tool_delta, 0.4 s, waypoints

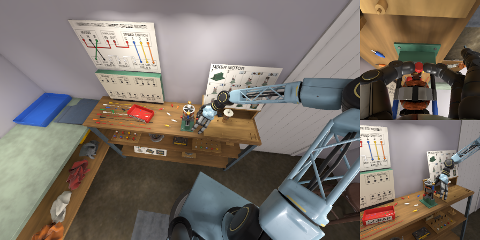R 126 730 527, -52 85 6, -13 -1 -99, 14, tips 0 -22 158, 30 95 176, 0 16 160, -30 95 176. Camera 805, 0 81 58, 100 0 0

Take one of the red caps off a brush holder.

R532566522500500500486t500503499i500504498m500495497r500504498
